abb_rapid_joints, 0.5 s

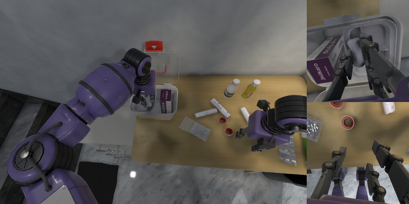R joints 93 63 -58 120 -97 94 92, 504 -97 118, 0 1 -100, -27 -96 0, 49. L joints 101 77 -68 87 91 -85 35, 661 302 141, 4 1 -100, -1 100 1, 19. Torso joints 361. Camera 337 186 723, 46 14 -88, 8 -99 -11
T_ROB_R: MoveAbsJ [93.1,63.4,-57.8,119.9,-97.2,94.4,92.1], vmax, fine, tool0;
T_ROB_R: g_MoveTo 49.1;
T_ROB_L: MoveAbsJ [100.8,76.9,-67.7,87.1,90.5,-84.5,34.7], vmax, fine, tool0;
T_ROB_L: g_MoveTo 19.1;
Set_torso [360.8];

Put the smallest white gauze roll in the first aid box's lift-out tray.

T_ROB_L: MoveAbsJ [100.6,76.9,-67.8,87.2,90.4,-84.3,34.7], vmax, fine, tool0;
T_ROB_L: g_MoveTo 35.3;
